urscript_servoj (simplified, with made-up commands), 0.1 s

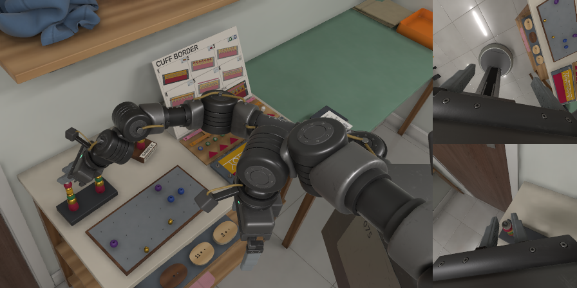R joints 77 39 -68 66 -54 -37 -73, 787 -396 182, 69 -13 -71, -18 -98 0, 25. L joints 156 -8 -116 95 -41 61 -154, 383 -56 446, 0 0 -100, 0 -100 0, 110. Torso joints 754. Base. Camera 536 291 1060, -15 -67 -73, -99 9 12
right: servoj([1.3407, 0.6740, -1.1883, 1.1550, -0.9432, -0.6383, -1.2789])
right: rq_move(196)
left: servoj([2.7142, -0.1312, -2.0233, 1.6646, -0.7130, 1.0582, -2.6909])
left: rq_move(0)
set_torso([0.754])
set_base([0.000, 0.000, 0.0000])

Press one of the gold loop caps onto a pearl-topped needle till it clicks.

right: servoj([1.3376, 0.6837, -1.1840, 1.1804, -0.9553, -0.6471, -1.2628])
set_base([0.000, 0.000, 0.0003])
